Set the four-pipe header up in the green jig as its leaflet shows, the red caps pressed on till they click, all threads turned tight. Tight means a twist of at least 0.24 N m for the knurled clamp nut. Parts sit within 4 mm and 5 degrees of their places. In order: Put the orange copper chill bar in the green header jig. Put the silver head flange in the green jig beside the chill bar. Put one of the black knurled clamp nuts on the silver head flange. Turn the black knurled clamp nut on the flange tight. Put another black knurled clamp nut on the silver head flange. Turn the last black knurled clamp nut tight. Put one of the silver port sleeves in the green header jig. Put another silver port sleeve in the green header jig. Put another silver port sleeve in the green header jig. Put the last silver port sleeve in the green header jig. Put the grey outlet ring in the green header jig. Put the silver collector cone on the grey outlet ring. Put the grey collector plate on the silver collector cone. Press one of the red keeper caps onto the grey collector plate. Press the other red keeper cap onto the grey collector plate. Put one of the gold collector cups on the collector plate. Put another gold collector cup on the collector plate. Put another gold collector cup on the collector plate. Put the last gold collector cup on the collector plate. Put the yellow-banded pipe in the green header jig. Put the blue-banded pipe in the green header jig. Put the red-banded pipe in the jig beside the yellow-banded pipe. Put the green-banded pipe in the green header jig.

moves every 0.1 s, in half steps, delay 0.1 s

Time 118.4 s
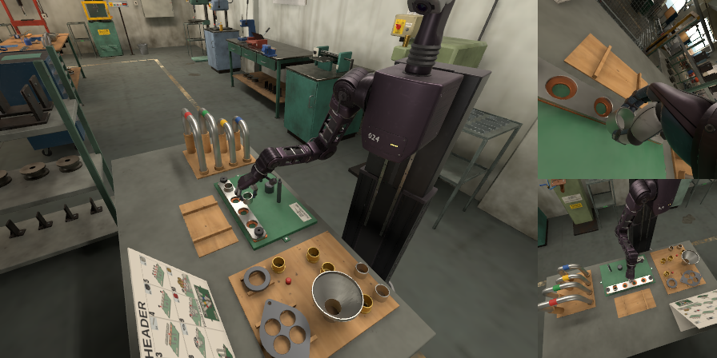C537 R471665447500599512401502487035t513514605i520561605m505562605r491536547l482535543e551628478

R447516536504524502500
R473508517502512503500
hold
hold
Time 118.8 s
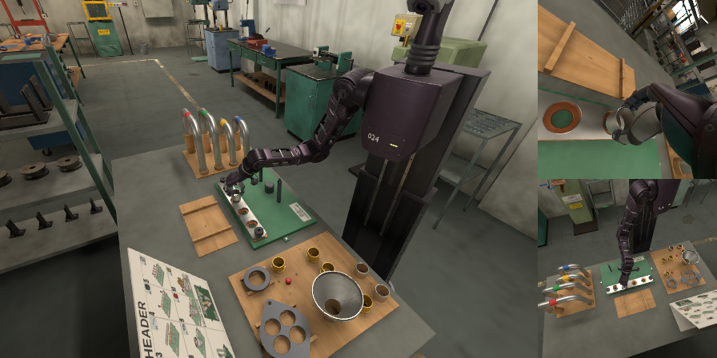C537 R462667454501599513400500502035t513514605i520561605m505562605r491536547l482535543e547628476

hold
R501506497501500502500t502513498m500493498
R499512498
R501512497501500502500
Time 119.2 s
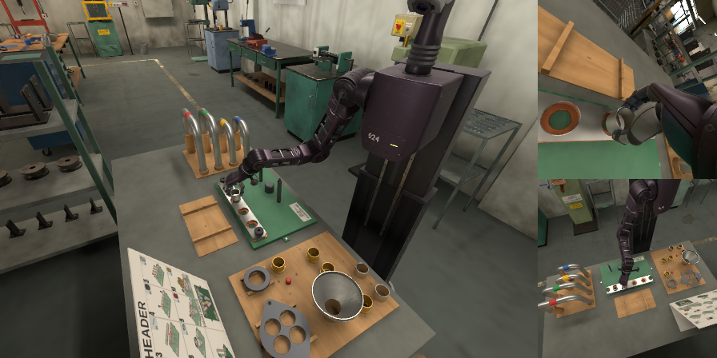C537 R462668453500599513400500502035t513514605i520561605m505562605r491536547l482535543e547628475

R501508497
R501506494497500502500
R500504496491500501500
R502504499486500500500
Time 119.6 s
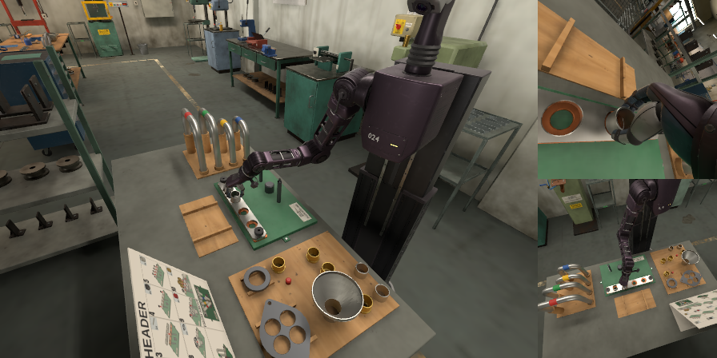C537 R462670453499599512400499502035t514514605i520561605m505561605r491536547l482535543e548629475

R502506503481500500500
R502510506484500501500
R500512504488500500500
R501508502
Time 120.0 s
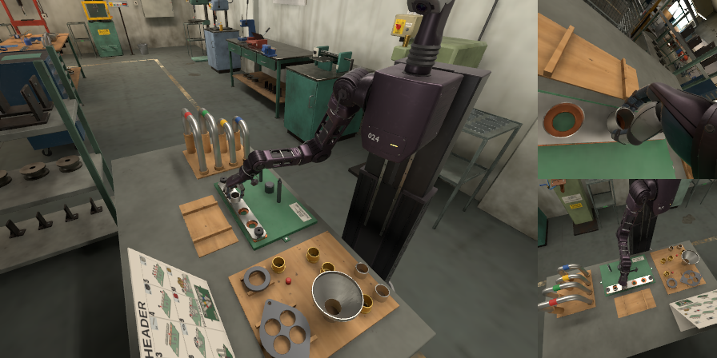C537 R462672453499600502400499502035t514514605i520561605m505561605r491536547l482535543e549628477

hold
hold
R502498499t500510498i500495499m500495498
R502496499t500503500i500498500m500498500
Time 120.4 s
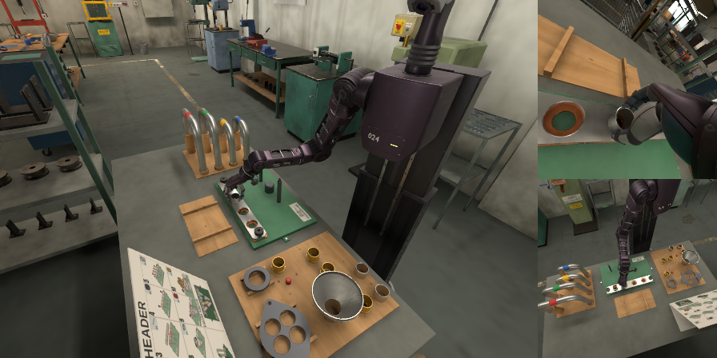C537 R462673454499600500400499502035t514514605i520561605m505561605r491536547l482535543e549628477

Rt500499500i500501500m500501500
R502492499t500497500i500503500m500503500
R502474499t500495500i500505500m500505500
R504452495500498500500t500499500m500503500r500500501l500500501
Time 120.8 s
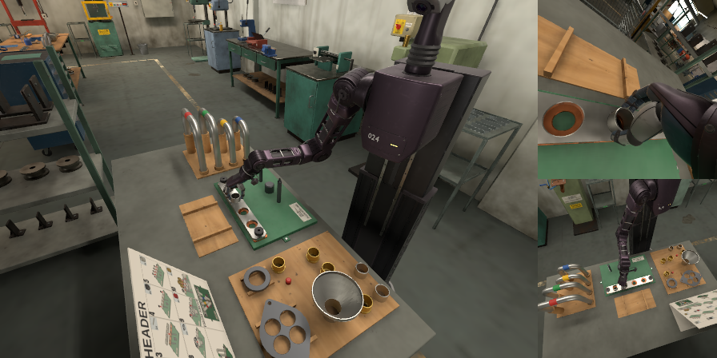C537 R462671454499600500400499502041t513510605i520564606m505565605r491536547l482535543e549628477

R522438482500486500500t500493500i500509500m500508500r500500503l500500502
R546438464500472500500t500496500m500507500r500499503l500499502
R571450448500462500500t499497500r500499505l501498505
R584466438500458500500r500499504
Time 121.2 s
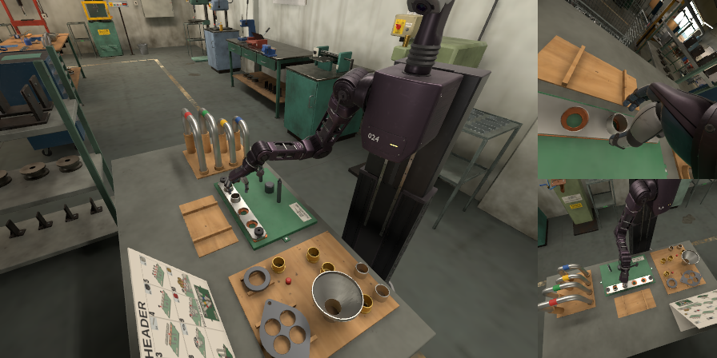C537 R469659448498600500401498487054t513506605i520572606m505572605r491535551l482534546e552626483

R591484431499456498500r500499504l500500503
R593496427499456498500l500500502
R593504427499456498500
R595508426500456500500r500500501
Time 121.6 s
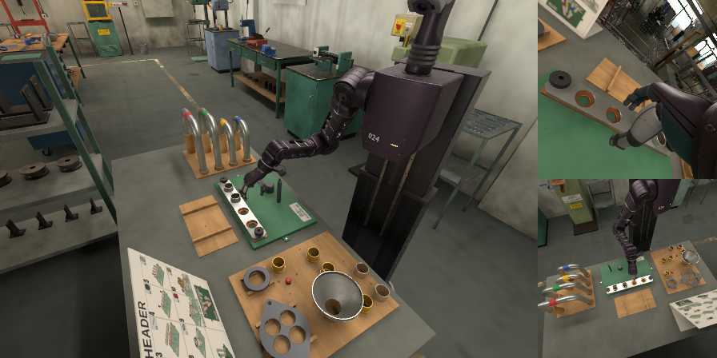C537 R487657435498600500409498460055t513506605i520573606m505573605r491534555l482533549e560625487

R595512426499456498500
R593512427499458498500
R592512428501458497500
R592510428500456500500
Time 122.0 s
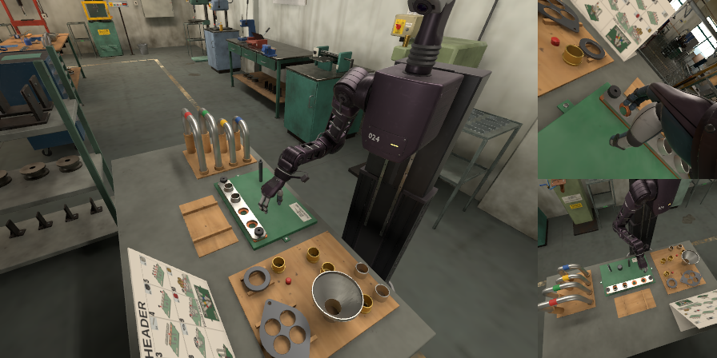C537 R505659421499600500424499435055t513506605i520573606m505573605r491534555l482533550e565624487

R592510428500456500500
R592510428499456498500
R593508427499456498500
R592508428499458498500
